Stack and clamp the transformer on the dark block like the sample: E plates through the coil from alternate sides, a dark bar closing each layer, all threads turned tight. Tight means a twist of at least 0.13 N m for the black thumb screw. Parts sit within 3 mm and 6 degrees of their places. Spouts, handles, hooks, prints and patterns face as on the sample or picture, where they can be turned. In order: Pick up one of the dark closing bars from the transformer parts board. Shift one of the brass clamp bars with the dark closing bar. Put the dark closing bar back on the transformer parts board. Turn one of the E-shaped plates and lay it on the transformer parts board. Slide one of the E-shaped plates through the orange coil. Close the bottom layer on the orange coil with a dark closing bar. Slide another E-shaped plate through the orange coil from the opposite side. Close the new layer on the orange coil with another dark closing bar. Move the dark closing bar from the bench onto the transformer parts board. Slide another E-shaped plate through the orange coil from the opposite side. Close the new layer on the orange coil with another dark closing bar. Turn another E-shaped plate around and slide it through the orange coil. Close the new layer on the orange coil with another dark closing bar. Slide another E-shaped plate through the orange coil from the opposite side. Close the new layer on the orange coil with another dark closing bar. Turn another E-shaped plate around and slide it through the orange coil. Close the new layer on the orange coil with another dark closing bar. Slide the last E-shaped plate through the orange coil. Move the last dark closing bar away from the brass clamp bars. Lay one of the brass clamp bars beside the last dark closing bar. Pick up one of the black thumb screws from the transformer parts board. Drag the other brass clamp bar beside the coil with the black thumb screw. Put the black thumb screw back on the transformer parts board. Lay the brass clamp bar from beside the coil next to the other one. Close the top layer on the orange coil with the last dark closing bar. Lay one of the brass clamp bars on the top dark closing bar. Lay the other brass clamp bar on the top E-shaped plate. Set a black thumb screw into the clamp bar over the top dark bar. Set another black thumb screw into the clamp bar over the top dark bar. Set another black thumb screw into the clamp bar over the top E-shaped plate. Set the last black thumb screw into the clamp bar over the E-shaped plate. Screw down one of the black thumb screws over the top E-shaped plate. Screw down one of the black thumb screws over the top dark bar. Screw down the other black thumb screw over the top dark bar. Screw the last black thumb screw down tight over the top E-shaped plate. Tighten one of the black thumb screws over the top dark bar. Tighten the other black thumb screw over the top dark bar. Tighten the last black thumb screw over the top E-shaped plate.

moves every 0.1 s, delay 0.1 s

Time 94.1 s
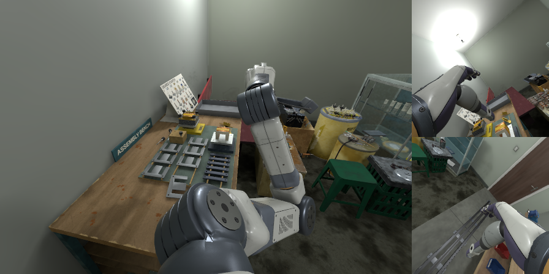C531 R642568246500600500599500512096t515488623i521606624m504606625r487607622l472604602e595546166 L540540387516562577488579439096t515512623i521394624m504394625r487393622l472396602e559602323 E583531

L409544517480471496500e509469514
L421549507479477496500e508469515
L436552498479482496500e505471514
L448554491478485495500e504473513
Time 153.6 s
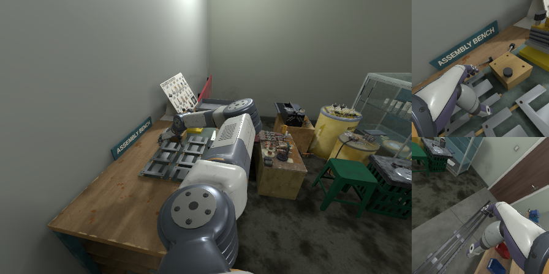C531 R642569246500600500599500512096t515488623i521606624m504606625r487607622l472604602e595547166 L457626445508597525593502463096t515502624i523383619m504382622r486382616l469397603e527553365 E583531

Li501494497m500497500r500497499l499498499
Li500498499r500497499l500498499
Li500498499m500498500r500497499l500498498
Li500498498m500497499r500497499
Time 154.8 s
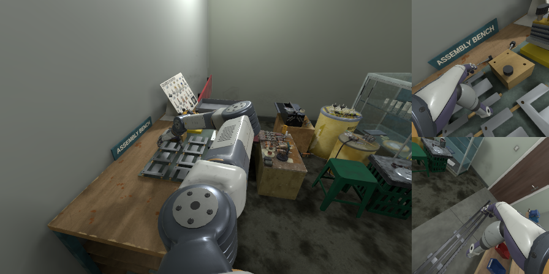C531 R642569246500600500599500512096t515488623i521606624m504606625r487607622l472604602e595547166 L456629445507597524593502463096t515503624i523375613m504373621r486375614l467393600e526554365 E583531

L495503501l499498499
L495501500i500499499l500498498
Li500498499l500498498
hold
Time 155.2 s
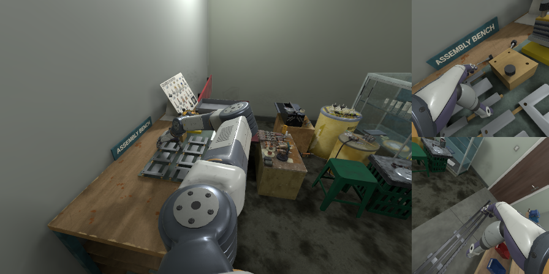C531 R642569246500600500599500512096t515488623i521606624m504606625r487607622l472604602e595547166 L455631446507597524593502463096t515503624i523375614m504373621r486375614l467392600e524555366 E583531

Ll499498499
Lm500505502r500505503
Li500499499m500507503r501507504
Lm500507503r501507503l499498498
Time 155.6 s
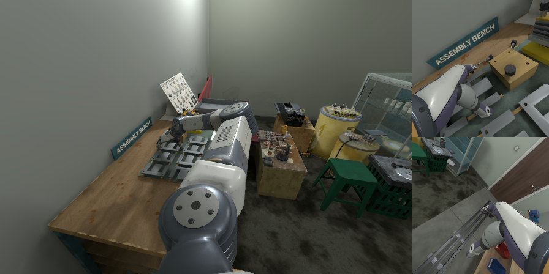C531 R642569246500600500599500512096t515488623i521606624m504606625r487607622l472604602e595547166 L454631445507597524593502463096t515503624i523374613m504376622r486378616l466391599e524555366 E583531

Li500498498m500507502r501507503
Li500497498m500507502r500507503l500498498
Li501497498m500507502r500507503l499497498
Lm500507502r500507503l499497497
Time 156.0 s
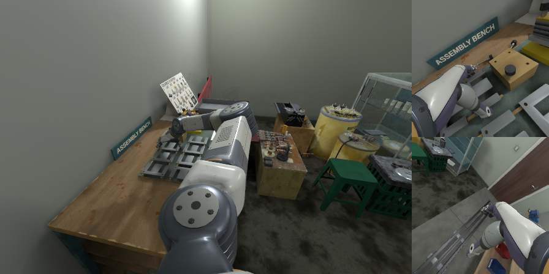C531 R642569246500600500599500512096t515488623i521606624m504606625r487607622l472604602e595547166 L454631445507597524593503463096t515504624i523374614m504383624r487386620l466389597e524555366 E583531

Lm500507502r501507502
Lm500507502r501507502l500498498
Lm500507502r501507502l500498498
Lm500507502r501507502
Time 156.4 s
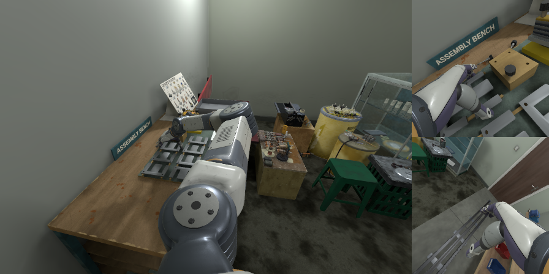C531 R642569246500600500599500512096t515488623i521606624m504606625r487607622l472604602e595547166 L454631446507597524593503463096t515507623i524372612m504388626r487391621l466387596e524555366 E583531

Lr501507502
hold
hold
L502495500
L506487500
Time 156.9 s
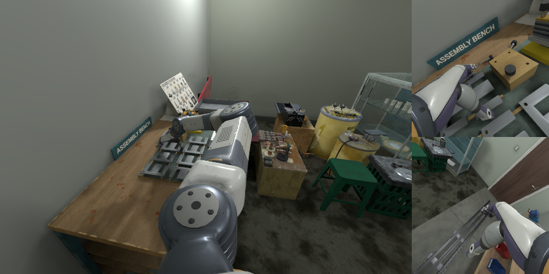C531 R642569246500600500599500512096t515488623i521606624m504606625r487607622l472604602e595547166 L454631446507597524593503463096t516509623i524372612m504390627r487393622l466388597e524555366 E583531

L514481499
L523477496
L534473495e530489487
L541472495e534490483
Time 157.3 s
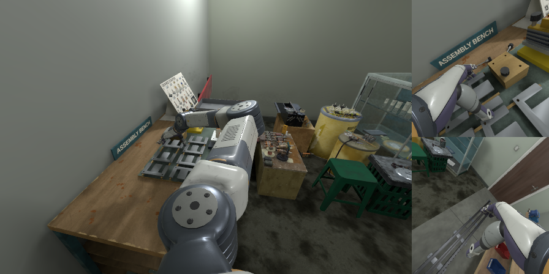C531 R642569246500600500599500512096t515488623i521606624m504606625r487607622l472604602e595547166 L460624445507597524593502463096t516509623i524372612m504390627r487394622l466388597e531553363 E583531

L547476494e536493480
L551483493e537498477
L554491493e536503475
L555497493e534509474
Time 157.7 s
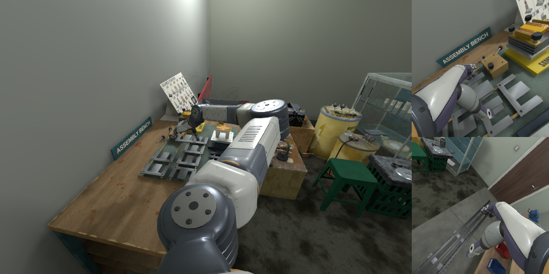C531 R642569246500600500599500512096t515488623i521606624m504606625r487607622l472604602e595547166 L479615442507597524593503463096t516509623i524372612m504390627r487394622l466388597e545550355 E583531

L555500493e531511474
L554499493e528511474
L550500493e523511477
L544500494e518509481
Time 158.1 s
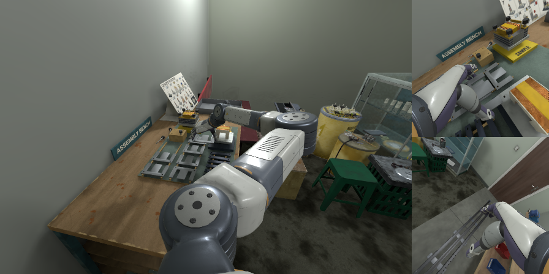C531 R642569246500600500599500512096t515488623i521606624m504606625r487607622l472604602e595547166 L502614439507597524593503463096t516509623i524372612m504391627r487394622l466388597e558555344 E583531

L537501496500500500500e513508485
L529502498e509506489
L518504500e504507495
L509506502e500504500
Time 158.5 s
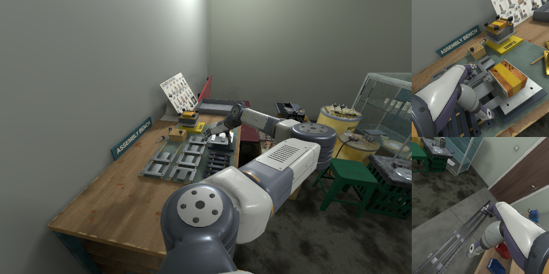C531 R642569246500600500599500512096t515488623i521606624m504606625r487607622l472604602e595547166 L518615437506597525593503463096t516510623i524372612m504391627r487394622l466388597e564558338 E583531

L502505502
L500503501
hold
hold
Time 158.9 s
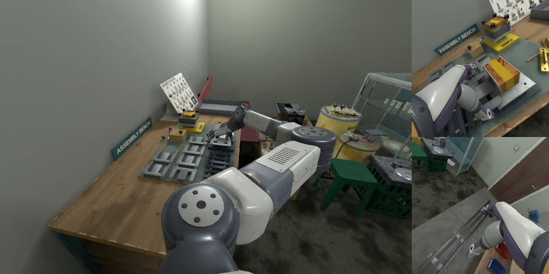C531 R642569246500600500599500512096t515488623i521606624m504606625r487607622l472604602e595547166 L521618438507597524593503463096t516510623i524372612m504391627r487394622l466388597e565560338 E583531

hold
hold
hold
L499498499
hold
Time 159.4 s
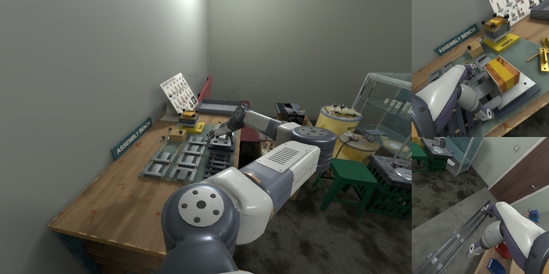C531 R642569246500600500599500512096t515488623i521606624m504606625r487607622l472604602e595547166 L521618438507597524593503463096t516510623i524372612m504391627r487394622l466388597e564560338 E583531

hold
hold
L501501503500499501500
L502502506500498502500
L502501507
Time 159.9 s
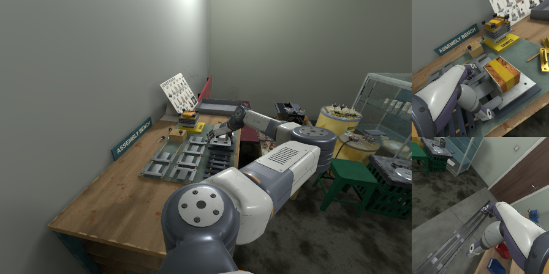C531 R642569246500600500599500512096t515488623i521606624m504606625r487607622l472604602e595547166 L521617438506597524593503464096t516510623i524372612m504391627r487394622l466387597e564561338 E583531

L502500508
L502499509
L502499512
L503499515
